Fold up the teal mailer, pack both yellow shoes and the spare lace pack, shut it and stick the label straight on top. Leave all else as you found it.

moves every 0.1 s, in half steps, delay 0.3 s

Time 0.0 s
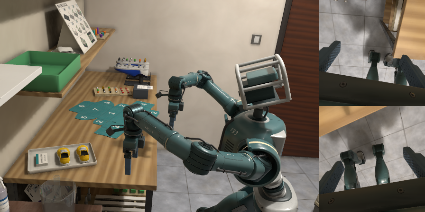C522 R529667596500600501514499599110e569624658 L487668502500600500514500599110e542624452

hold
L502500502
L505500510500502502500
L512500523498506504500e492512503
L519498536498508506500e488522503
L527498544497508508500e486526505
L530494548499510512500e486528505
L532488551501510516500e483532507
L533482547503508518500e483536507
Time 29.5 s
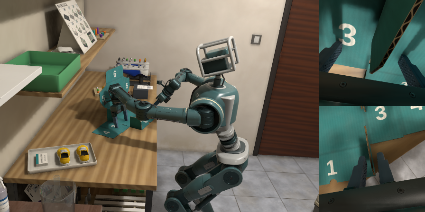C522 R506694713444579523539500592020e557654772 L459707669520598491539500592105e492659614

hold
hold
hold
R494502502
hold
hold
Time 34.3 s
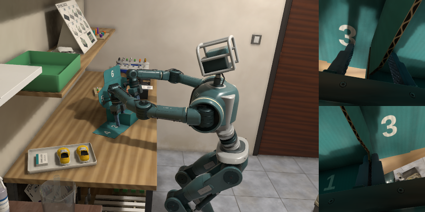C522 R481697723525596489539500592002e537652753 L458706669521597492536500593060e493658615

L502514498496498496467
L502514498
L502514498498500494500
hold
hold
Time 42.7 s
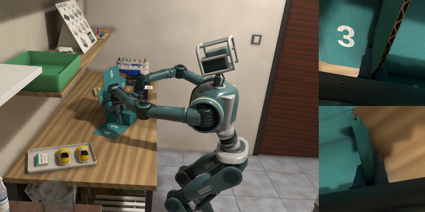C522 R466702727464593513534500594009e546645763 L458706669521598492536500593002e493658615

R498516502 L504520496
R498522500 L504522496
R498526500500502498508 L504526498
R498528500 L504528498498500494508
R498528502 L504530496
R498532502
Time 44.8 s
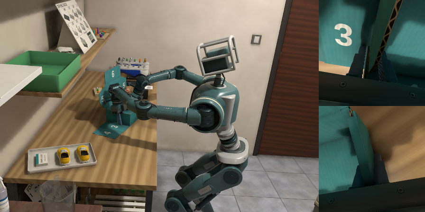C522 R466705727466593513535500593010e545647763 L458707670520598493535499594027e493659615

L498408500508500525500e491454457
L496406498510500527495e493450461
L484426477508500523500e498462448
L466454445507500519500
L455478426505500514495
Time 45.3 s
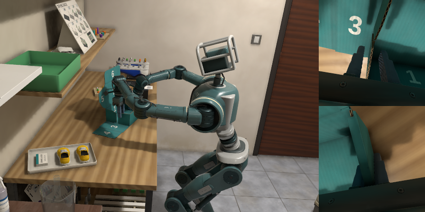C522 R466705727466593513535500594009e545647763 L458691668505600498533500595028e491653607

L452494418503500510500
L454508416504500506495
L458518417502500506500
L464530417500500504496
L468542419e512516443
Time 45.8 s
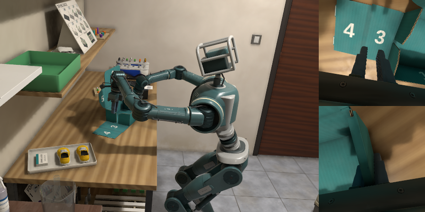C522 R466705727466593513535500594009e546647763 L448681651489599504532500595014e491648590

L472554426500500500497
L477564436
L485572459
L493578485
L498566502
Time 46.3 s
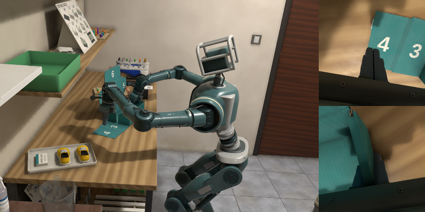C522 R466705727466593513535500594009e546647763 L439692629487599505533500595000e494653573

L500542504
L500520502
hold
hold
hold
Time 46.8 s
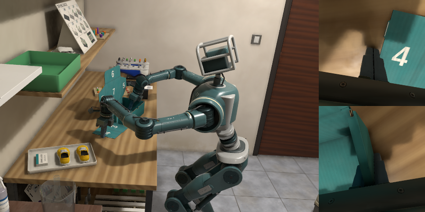C522 R466705727466593513535500594009e546647763 L438707625487599504533500595000e496661569

L499502510
L501502518
L503498518504500498500
L503496514508500497500
L503488514517502493500
L505480516525502490500
L505476518533502488500e508498481
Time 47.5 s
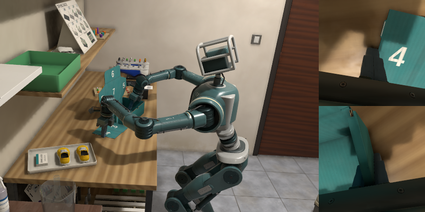C522 R466705727466593513535500594009e545647763 L438707627487599505532500595000e496661570

L506474521535502489500e508500481
L510468531535502489500
L513466541533502488500
L516466549529502490500
L520468556523500490500
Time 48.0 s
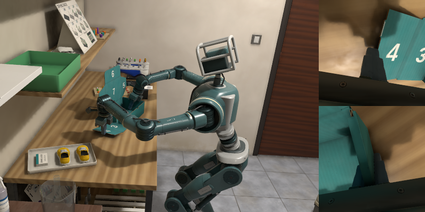C522 R466705728466593513535500594009e546647763 L439702629494596527531476592000e497661566

L516460551515500493500
L514454547508500499540
L514454549502500500540
L516458553500500498540
L519470560500500500540
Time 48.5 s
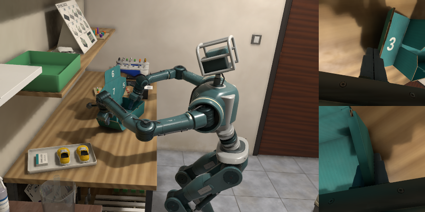C522 R466705728466593513535500594009e546647763 L443691640502588547529454584000e497662567

L521484564500500500540
L521500564500500500540
L519510562500500500536e491500533
L518518558e494502530
L518520556500500500512e494504532
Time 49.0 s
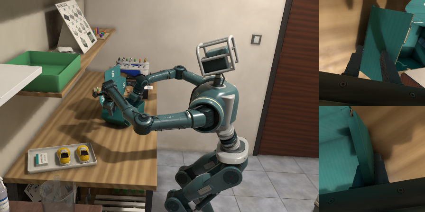C522 R466705728466593513535500594009e546647763 L448681655502588548529453584036e493658575

L514522549498500500500e493502534
L511520541494502502489
L508518531488500505500
L506518525481500509500
L501518514475500510500
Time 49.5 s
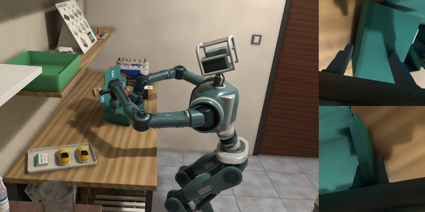C522 R466705728466593513535500594009e546647763 L453685671502588548529454584066e491658584

L498518504469498514500
L496514502467498516500
L494516502467500516492
L490522499475500516500
L484526499483498519482
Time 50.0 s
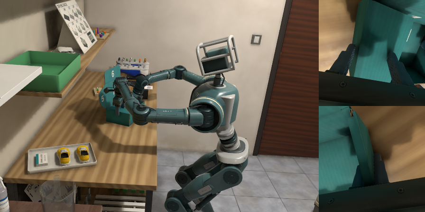C522 R466705728466593513535500594009e546647763 L455689676493595530532474591060e490654595

L482530499490500519500
L480530498499500516491
L480534498503500514500
L480534500505500512500
L478532500505500510500
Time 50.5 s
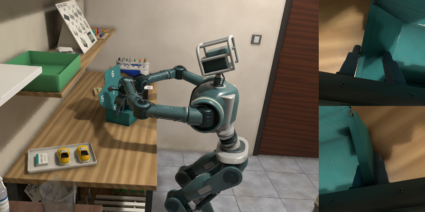C522 R466705728467593513536499593009e545647763 L452694676477597509533499594041e491651602

L480528498503500510473
L486516493
L489508487
L489508485e501496486
L491510483496498502490e501494488
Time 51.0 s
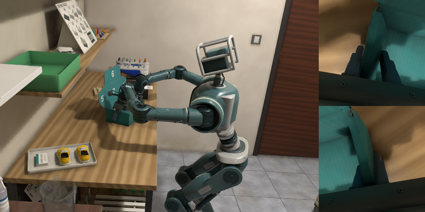C522 R466705728467593513536500593009e546647763 L447701676466593512533500594029e490656599

L493510487496498502493
R498514498 L495508492498498500494
L496508496498500500495
L496508498498498500495
hold
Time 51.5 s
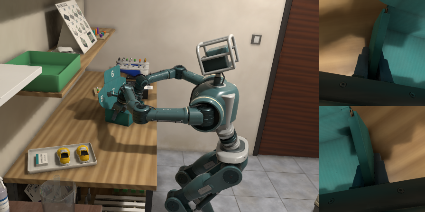C522 R465705728466593513536500593009e545646762 L446701673464592513533499594010e490655596

hold
hold
L496514498498498498508
L498520500
L498526500500498498508
L498528500
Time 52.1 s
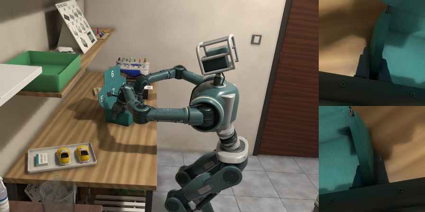C522 R465705727466593513536500593009e545646762 L446701673464592513533500594009e490655596

L498524500
L498524500
L498528500
L498532500
L498538500
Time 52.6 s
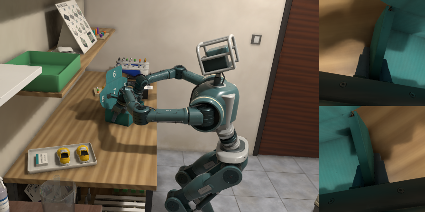C522 R465705727466593513536500593009e545646762 L446704673465593513533499594010e491657596

L498542500
L498542500
hold
hold
hold
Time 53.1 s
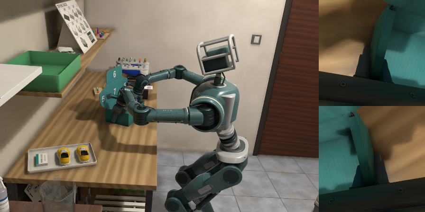C522 R465705727466593513536500593009e545646762 L446704673466593513533499594010e491657596

R498510500502500504521 L498530500500500502520
R498506500 L498520500
R496504500 L498508500
R498496500 L500494500
R502470500 L506458498
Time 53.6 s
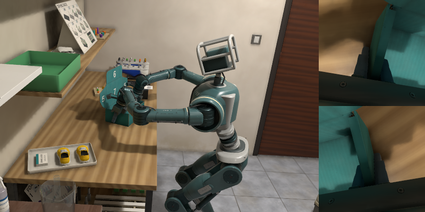C522 R465705728466593513536500593014e545646762 L446704673466593512533500594017e491657596

R506440496 L512420497
R510422495e504482502 L517402493e501448492
R514424497e510462503 L517410485500502500540e501448488
R524432502500500498500e519452508 L525432460498506496540
R534438507500498498500 L535452434497510492536
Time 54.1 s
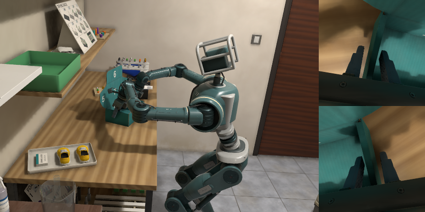C522 R466695727465593513536500593030e546643763 L448693672465593512533500594030e490653595

R549454512498496496500 L538468421497512490500
R563468519498496494500 L540478417495514490500
R567474521498496494500 L541480415495516490500
R566476523498496494500 L541480413495514488500
R568478523498496494500 L541480413495514488500
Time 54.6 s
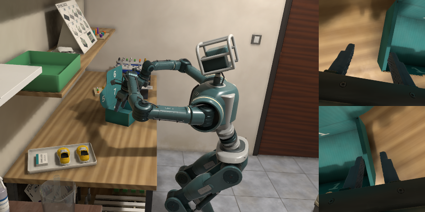C522 R476679729467593512534500594030e552635767 L457677657471595513540500592067e492645583

R568476523498496494500 L541478415497514488500
R569476521498496494500 L541480415497514488500e535492432
R569476521498496494500 L541480413495516490500
R568476523498496494500 L541480413495514490500
R565478521498496494500 L536480421495512490500
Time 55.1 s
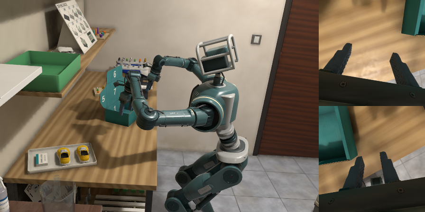C522 R495672735471595509530500595030e567634775 L468671633483598513552498585072e499645562

R539488513 L522488452497508492500
R512498505500498496500 L507496485
Re500492498
L500502500500500500500
hold
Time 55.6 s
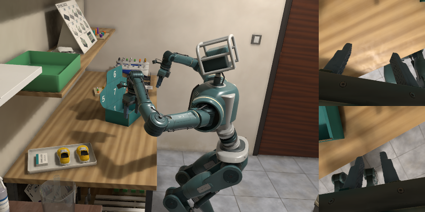C522 R510667740474596507527500596030e580635780 L477666615492599511561497579072e509644547

B500500499
B499504489
B498511472
B496518456
B496521446
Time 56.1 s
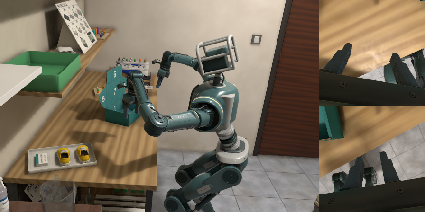C522 R510667740475597507527500596030e580634780 L476667615492599511561497579072e509644547

B496521445
B496519452
B497513466
B499506485
hold
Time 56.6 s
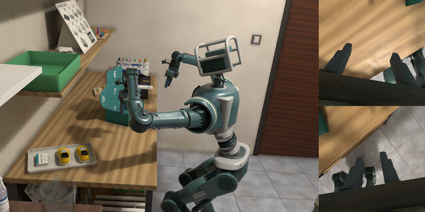C522 R527667743477597511544500590030e601634771 L471667627494599512574497567072e492644553

hold
hold
hold
hold
L476512468498506498500
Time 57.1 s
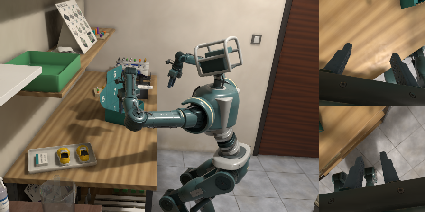C522 R531667744478597512548500588030e608634767 L470667630494599512577497564072e486644556

L455526434496512496500
L446532424496514496500
L446530426496514496500
L448528426496512496500
L448530424496512496500
L448530426494514496500
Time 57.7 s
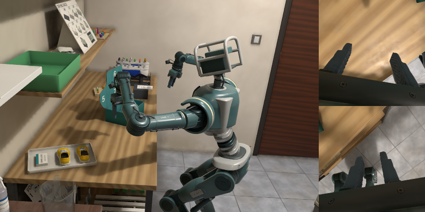C522 R531667744478597513548500588030e608634767 L462671618498599511581496558072e490647549

L446530426494514498500
L444530425496512498500
L443528427496510498500e504500496
L443526429496510498500e500496504
L439524431498508500500
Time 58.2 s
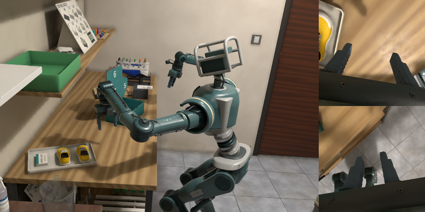C522 R531667744478597512548500588030e608634767 L447680597503600506588494547072e494650543

L437524433498506500500
L441522437496506500500
L463514463
hold
L498498502
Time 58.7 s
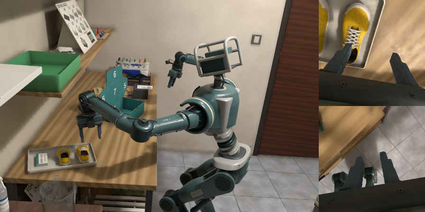C522 R531667744478597513548500588030e608635767 L431687577506600504591492540072e493651544

hold
L500504500
L498524496
L496542494500502500500
L496544494
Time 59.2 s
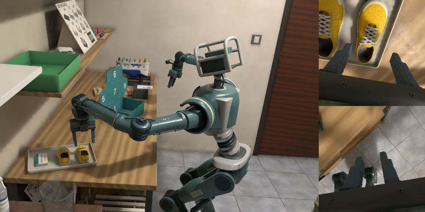C522 R531667744478597513548500588030e608634767 L426689572506600502592493539072e491651547

L498536498
L500530500
L500528500
L500518500
hold
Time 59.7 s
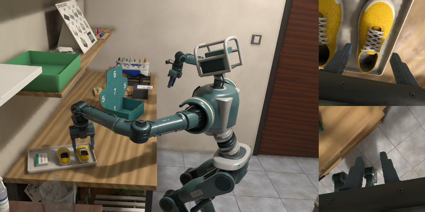C522 R531667744478597512548500588030e608634767 L425698571506600502592493538072e492654546

hold
hold
L500498502502500500460
L500498500502500500460
L500500500500500500460
L500502500500500500467
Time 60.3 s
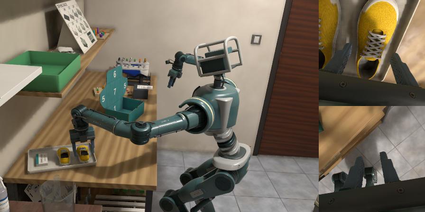C522 R531667744478597512548500588030e608634767 L426702571506600502592493538072e492655545

hold
L500500500
hold
hold
hold
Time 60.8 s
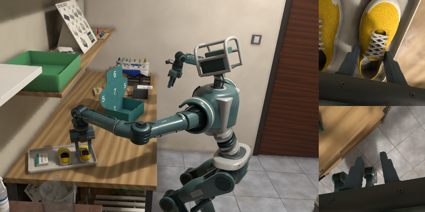C522 R531667744478597512548500588030e608634767 L426702571506600503592493538044e493655545

hold
L504454504
L511414513500502500500
L535420537498506500500e504476494
L556450560498510500500e511486489
L562470577500514498500e507494492
L560480585500514498500e498498504
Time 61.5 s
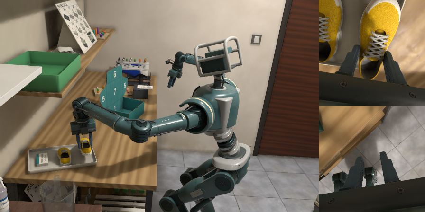C522 R531667744478597512548500588030e608634767 L428690573506600503593493537043e492652546

L549484594502516498500e487496519
L541490599502518498500
L534494603500518498500
L530494605500518500500
L528494604502518500500e469488558
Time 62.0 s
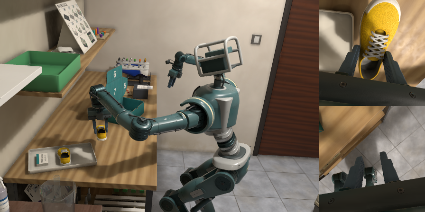C522 R531667744478597513548500588030e608634767 L443683596507600502597493523043e492650546

L528494602500518500500e473478558
L528494602500518500500e473484568
L528494604502518500500e477482570
L526494604502518500500e480472577
L526492602500518500500e484476583
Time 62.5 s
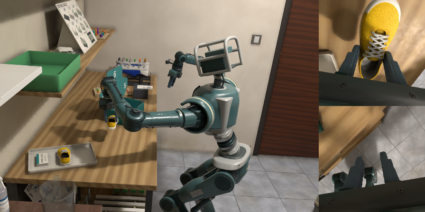C522 R531667744478597513548500588030e608634767 L451681625507600500600493506043e484648561

L526494602500518500500
L526494602500518500500
L528494602502518500500
L528494602502518500500
L528494602500518500500e515486595
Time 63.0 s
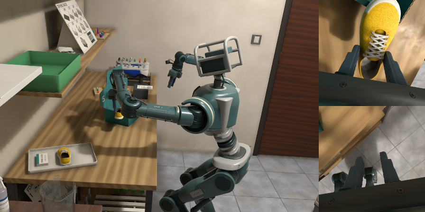C522 R531667744478597513548500588030e608634767 L458679654507600499599493489043e478642584

L528494602500518500500e523484598
L526494602502518500500e531486599
L525494594502516502500
L516496557502510502500
L505498518
